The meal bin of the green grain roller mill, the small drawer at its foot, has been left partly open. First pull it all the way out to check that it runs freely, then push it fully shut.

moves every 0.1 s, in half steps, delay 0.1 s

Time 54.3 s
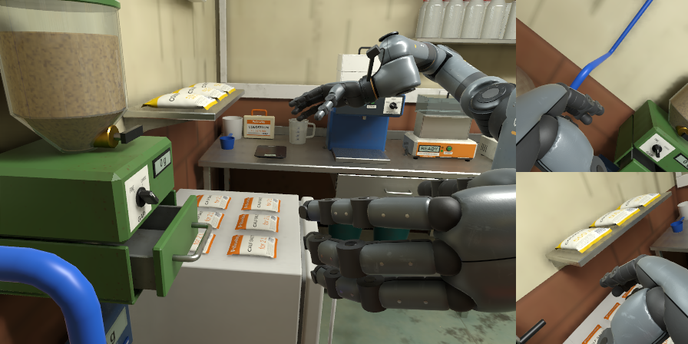C520 R529533457420551469463498593096t517487622i529606624m506607625r482607621e633507515 L524528311457531585588493548096t517513622i529394624m506393625r482393621e639565271

hold
R495504493504498500500t500506502i499494501m500494500r501494500
R486512480510494499500t500511502i499489501m500488500r501488500
R476522466515490497500t500512501i499488501m500488500r501488500
R465528452523488497500t500512500i499488500m500488500r501489500
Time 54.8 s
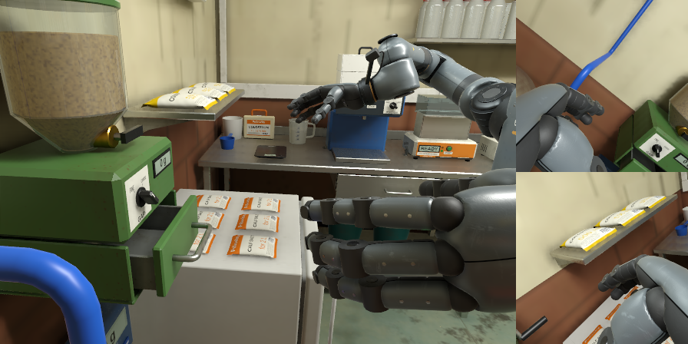C520 R526536453422554469459492591082t517498624i528595625m506596625r483596621e625514516 L524528311456531584588493548096t517513622i529394624m506393625r482393621e639565271

R459532442527484497500t500510500i499488500m500488500r501488500
R457534434530482496500t500511500i499489500m500488500r501488500
R459536431530482496500t500512500i499489500m500488500r501488500
R459536431530482496500t500511500i499489500m500488500r501488500
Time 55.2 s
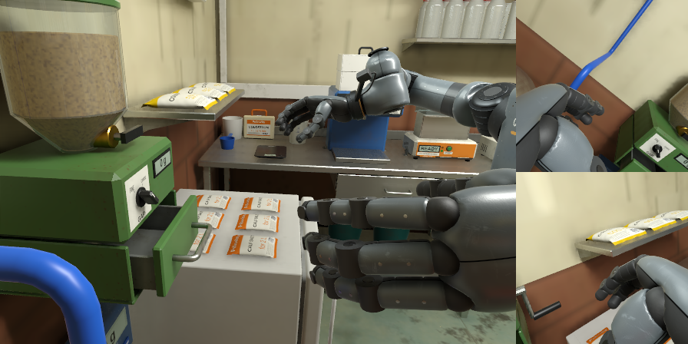C520 R517544439428563473447475581054t517511624i527581625m506582625r484581621e604527512 L524528311456531584588493548096t517513622i529394624m506393625r482393621e639565271

R458536432530482496500t500510500i500495500m500495500r500495500
R458536432530482496500t500502500i500496500m500495500r500496500
R457536434530482496500t500503500m500498500
R457536434530482496500t500502499i500496499
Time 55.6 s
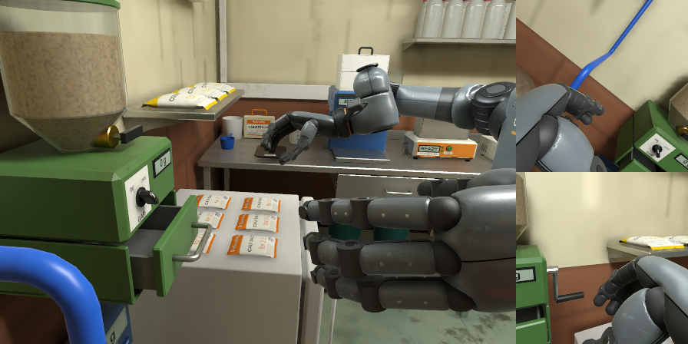C520 R507552424433572479436459565039t517518624i526574625m506574625r485574621e589532501 L524528311457531584588493548096t517513622i529394624m506393625r482393621e639565271

R457536434530482496500t500509498i500494499m500497499
R458538432530482496500t500502500i500499500m500499500
R455538433532482497500t500499500i500502500e452498443
R456538436530482496500e456484440
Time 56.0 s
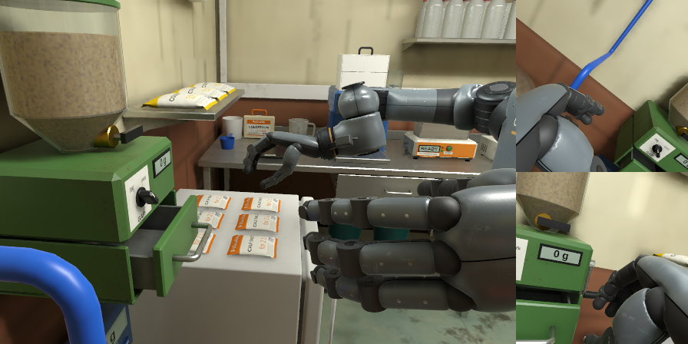C520 R498561410438577489427448544033t517523623i526571624m506572624r485574621e577534489 L524528311456531584588493548096t517513622i529394624m506393625r482393621e639565271

R456540436531482494500t500498500i500502500m500501500e458476437
R455542438531482494500e461478434
R456542443528482495500e468484438
R461540448525484496500e474488441
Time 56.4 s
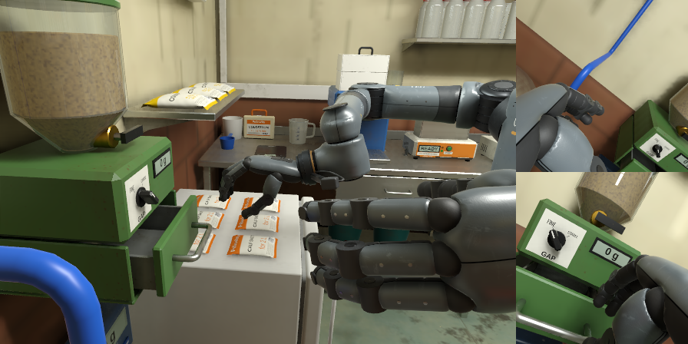C520 R488571396441581500421443520036t517521623i526573624m506573625r485574621e569530474 L524528311456531584588493548096t517513622i529394624m506393625r482393621e639565271

R470532460520486497500e480478447 Le502500501
R477524471513490498500e485474457
R486514485508494498500e491482472
Re497488489
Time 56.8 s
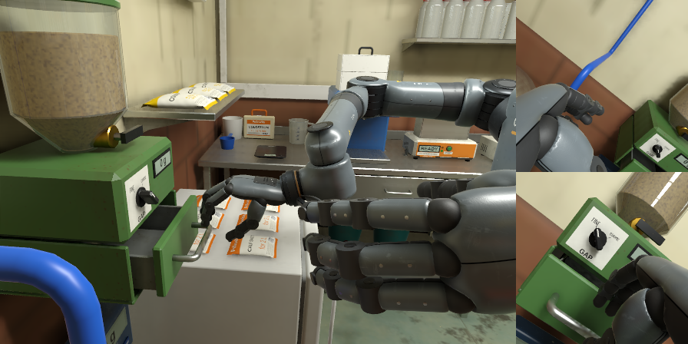C520 R483577389443582505418442507036t517521623i526573624m506573625r485574621e565525464 L524528311457531585588493548096t517513622i529394624m506393625r482393621e639565271

hold
hold
hold
hold
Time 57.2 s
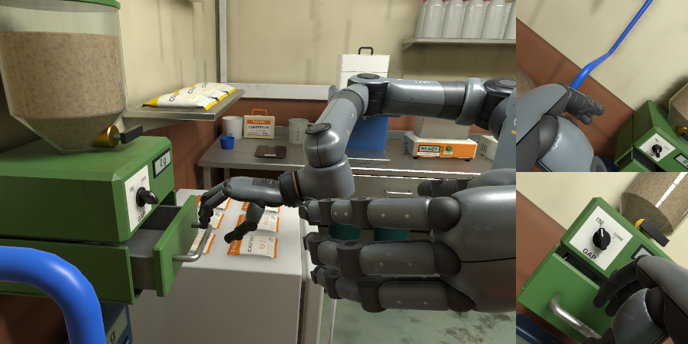C520 R483577389443582505418443507036t517521623i526573624m506573625r485574621e565525464 L524528311457531585588493548096t517513622i529394624m506393625r482393621e639565271

R487514499t500503500i500498500m500497500r500496500e497500489
R476530498497500501500t500504500i500496500m500495500r500494500e493496475
R471536498m500495500e495492472
R472534500t500503500i500496500m500495500r500494500e495494472
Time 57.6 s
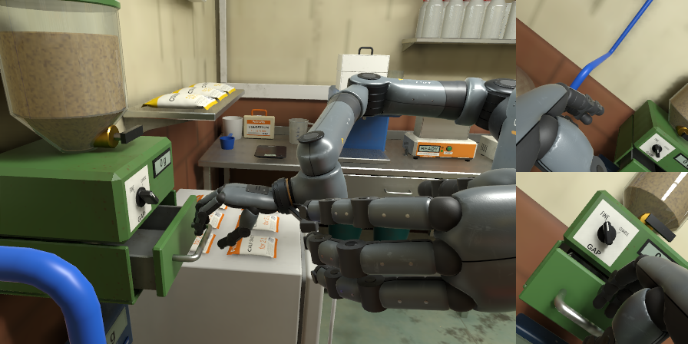C520 R478582389443582504419442507029t517524623i526570624m506569625r486568621e564524460 L524528311457531584588493548096t517513622i529394624m506393625r482393621e639565271

R479528500t500503500i500496500m500495500r500494500e495502476
R487520502i500496500m500495500r501494500e495502481
R494512503t500503500i500496500m500495500r501494500e498494487
R497502501t500503500i500496500m500495500r501494500e498486487
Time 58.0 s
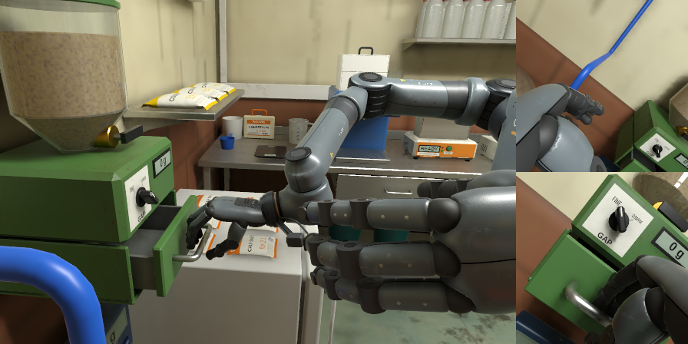C520 R475587389443582504418443507020t517527623i525565624m506563625r486561621e564523456 L524528311457531585588493548096t517513622i529394624m506393625r482393621e639565271

R498500499t500503500i500496500m500495500r501494500e499490490
Rt500504500i500496500m500495500r501494500e499492493
Rt500504500i500496500m500495500r500499499
Rt500504500i500496500m500495500r500500499
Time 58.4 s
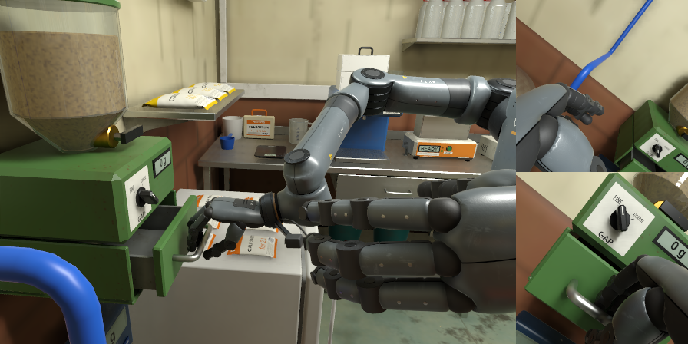C520 R474587389443582504419442507010t517531623i525560624m506557625r487556622e563521454 L524528311457531585588493548096t517513622i529394624m506393625r482393621e639565271

Rt500504500i500496500m500495500
R502500501t500504500i500495500m500496500
Rt500504500i500495500
Rt500504500i500495500
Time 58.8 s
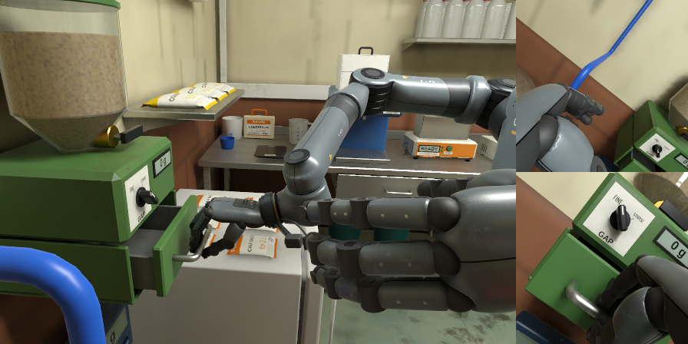C520 R475587389443582504419442507001t517536623i524555625m506552625r487557621e563521454 L524528311457531585588493548096t517513622i529394624m506393625r482393621e639565271

R507498499t500504500i500500499
R519498499t499504500i500500499e501484498
R537500496t499504500i500500499e503470495
R559498494t501508497i499490497m500494497r500497499e503472499
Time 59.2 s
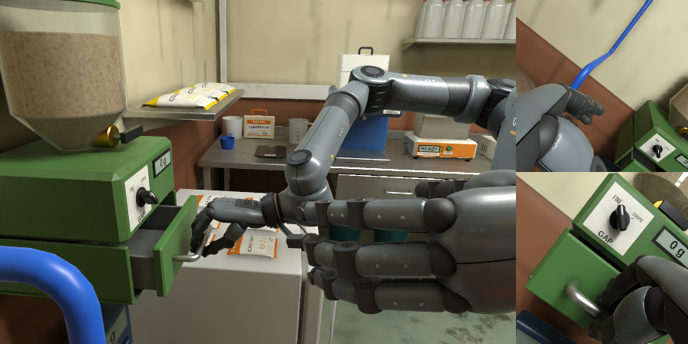C520 R477587389443582504419442507000t517541623i525559626m506555626r486560622e564518454 L523528311457531585588493548096t517513622i529394624m506393625r482393621e639565271

R577496493t503518492i498482494m500490495r500494498e504478509
R585496493t504525486i498477491m500487493r501493497
R585496493e504474498
R583496492m500490495e504462484
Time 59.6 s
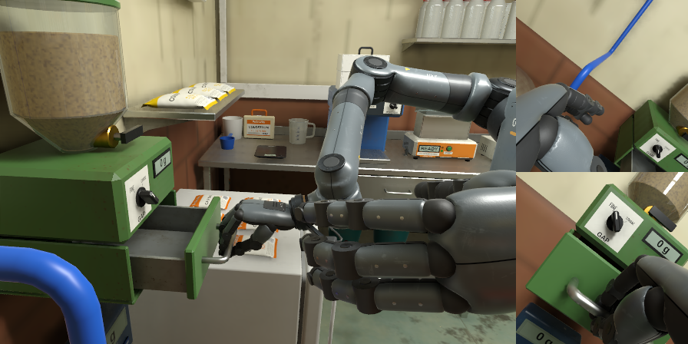C520 R492587387443582504418443507000t517544622i524556625m506552625r486558621e565513455 L523528311457531585588493548096t517513622i529394624m506393625r482393621e639565271

R576494492t504524488
R568494493
R554494494
R541494496
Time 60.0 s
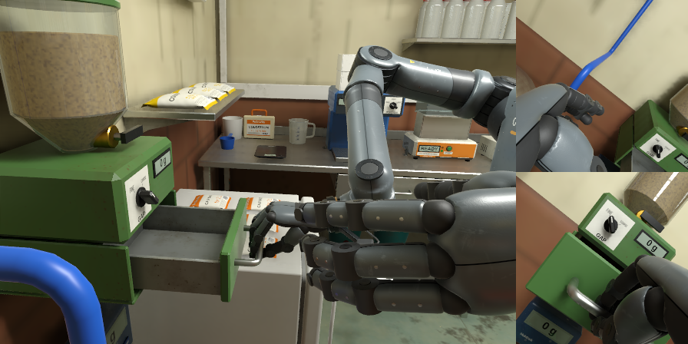C520 R504587386443582504418443507000t517544622i524555625m506551625r486557621e565509454 L523528311457531585588493547096t517513622i529394624m506393625r482393621e639565271

R532494495
R527494497
R524494498
R523494497
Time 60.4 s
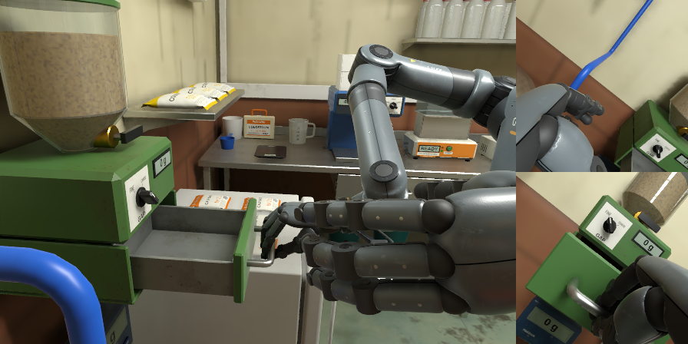C520 R508587386443582504418443507000t517544622i524556625m506552625r486558621e565509454 L523528311457531585588493548096t517513622i529394624m506393625r482393621e639565271

R524494498
hold
hold
R505494499t503518492i499484494m500492496r500496499
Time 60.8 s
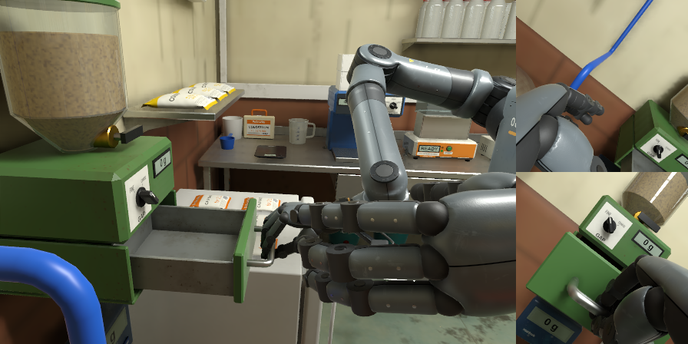C520 R508588386443582504418443507000t517544621i524556625m506552625r486558621e565509454 L522528311457531585588493548096t517513622i529394624m506393625r482393621e639565271

R486494501t501506498i500494499m500497499r500499500
R457494503t500500499i500501500m500501500r500501500
R425496506t500500499i500503500m500503500r500503500
R405496508i501506501m500504501r500504500
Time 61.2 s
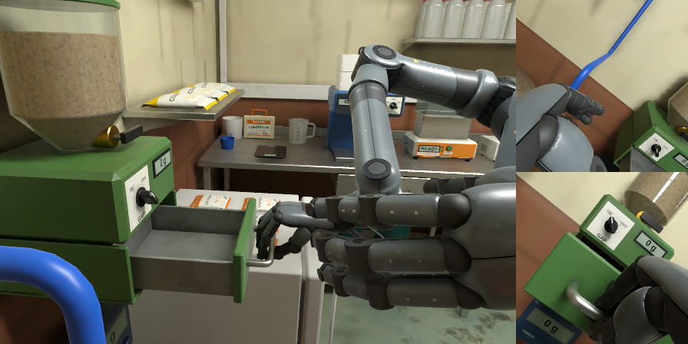C520 R501587386443582504418443507002t515534623i524555625m506552625r486558621e565510453 L525527311456531584588494548096t517513622i529394624m506393625r482393621e639565271

R399498512t502506498i500505500m500504500r500504500 L490504501
R401498513t502503499i501506500m500507500r499506500 L493502501
R405496513t502494499i501509499m500511499r499512500
R408496512t502490500i501509500m500512500r499513500 L500500500
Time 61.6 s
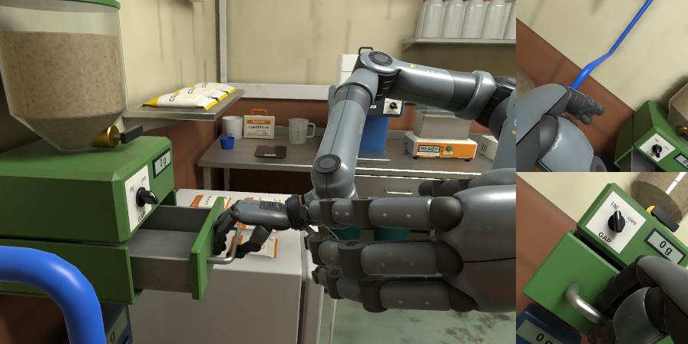C520 R482587388443582504418443507009t517534623i525563625m506556623r486562620e564514451 L524528310457531585588493548096t517513622i529394624m506393625r482393621e639565271

R411496511t501489501i501505500m500513501r499514501
R421496510t500496501m500515502r499513501
R435496509500500500500m500515502r499512501
R452496507m500514502r499511501
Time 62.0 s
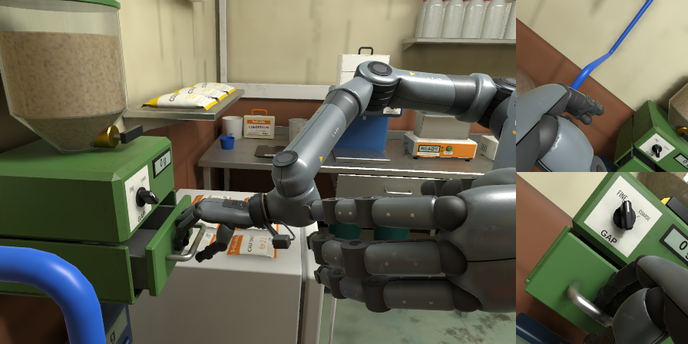C520 R467587389443582505418443508025t517525624i525568625m506565623r485572620e563519447 L524528310456531584588493548096t517513622i529394624m506393625r482393621e639565271

R467496506m500512502
R475494507m500510502
R480494507m500509502r500503501
R483498506r500501501
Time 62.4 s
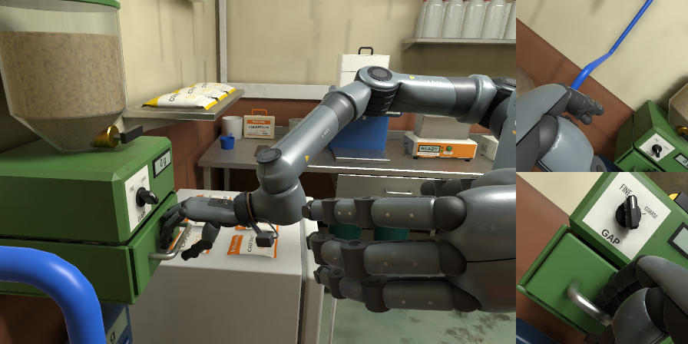C520 R463587389443582504418443508027t517526624i525568625m506569624r485577621e563521445 L524528310456531585588493548096t517513622i529394624m506393625r482393621e639565271

R483498506m500508503
R484498504r500499501
R484498504m500507503r500498500
R484498504m500507502r500498500
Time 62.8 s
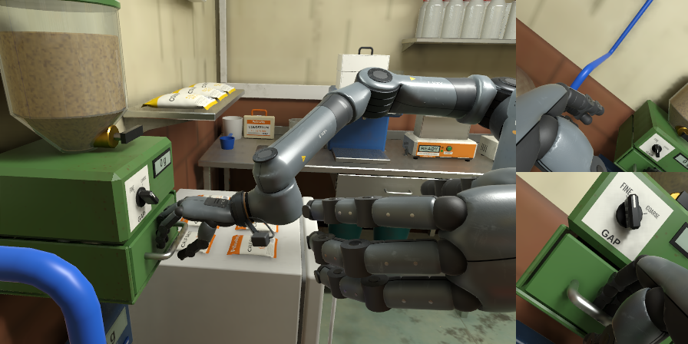C520 R461587390443582504419443508026t517526624i525568625m506568625r485575622e563521444 L525528311457531585588493548096t517513622i529394624m506393625r482393621e639565271

R483500506r500498500
Rr500499500
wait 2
R495500504t499495500i501505500m500517502r499506500
R504494505t499489500i501511500m500521501r499512499
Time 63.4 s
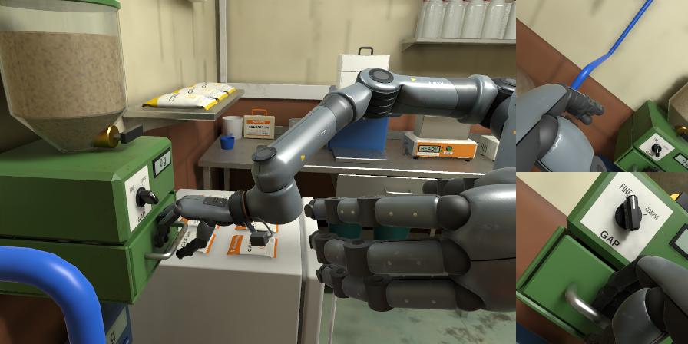C520 R461587390442582504419442508025t517525624i525568625m506566625r485573621e563521444 L525527310456531585588494548096t517513622i529394624m506393625r482393621e639565271

R512482502t500485500i501514500m500529499r499513500
R521468503t500489500m500528498r499508500
R531458502m500524498r500502500
R544454500i500502500r500498500
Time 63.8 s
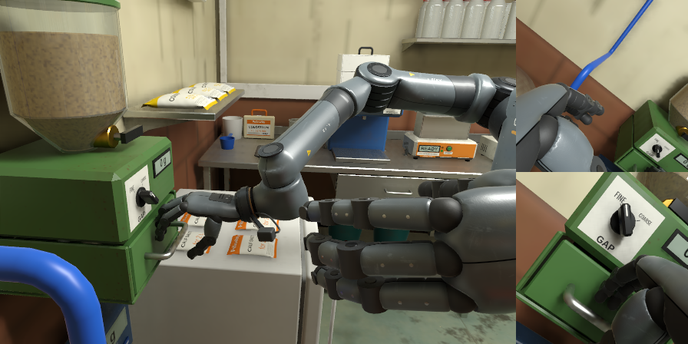C520 R466582390442582504419442508060t517511624i527582625m506593624r484586621e564515449 L524528310457531585588493548096t517513622i529394624m506393625r482393621e639565271

R565458495m500494501
R582462494m500485502
R587468492m500485501
R583476492
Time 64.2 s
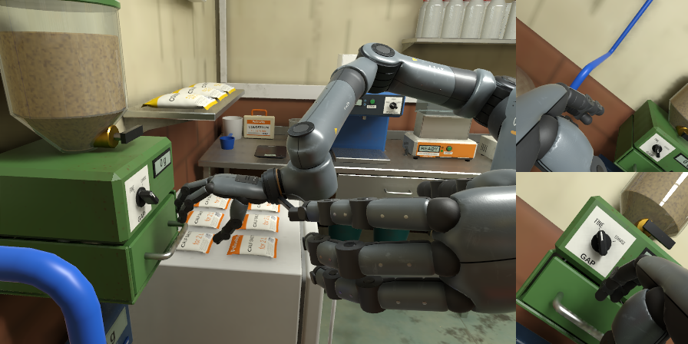C520 R480573388443582504419442507060t517510624i527583625m506589625r484584621e566505455 L524528311457531585588493547096t517513622i529394624m506393625r482393621e639565271

R565486495
R543494497
R522498498
hold
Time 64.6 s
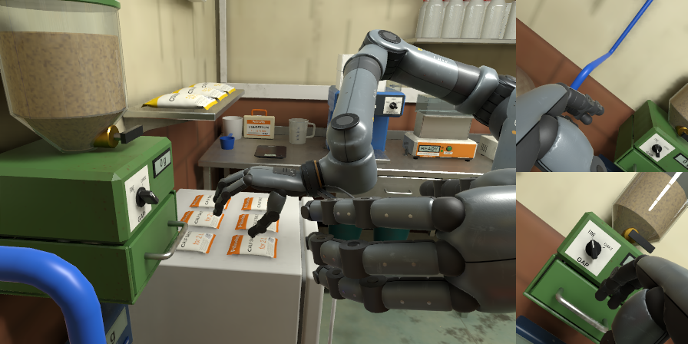C520 R493571387443582504418443507057t517510624i527583625m506584624r484584621e568501457 L524528311457531585588493548096t517513622i529394624m506393625r482393621e639565271

hold
hold
hold
hold
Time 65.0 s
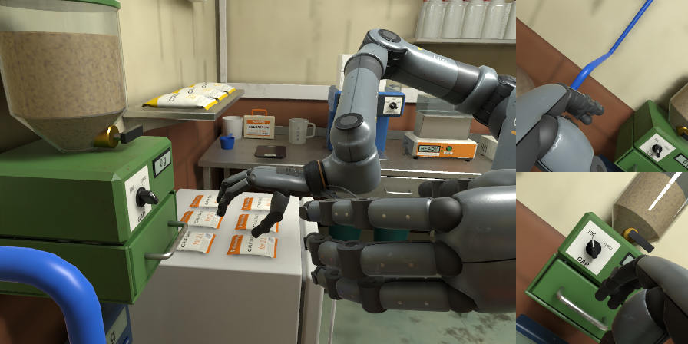C520 R493571387443582504418443507057t517510624i527583625m506584624r484584621e568501457 L524528311457531585588493548096t517513622i529394624m506393625r482393621e639565271

hold
hold
hold
hold
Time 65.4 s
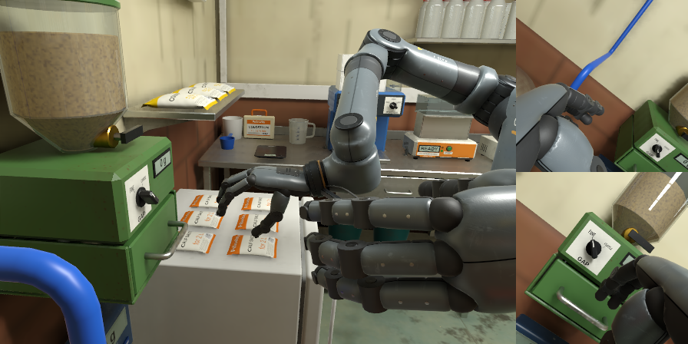C520 R493571387443582504418443507057t517510624i527583625m506584624r484584621e568501457 L524528311457531585588493548096t517513622i529394624m506393625r482393621e639565271

done
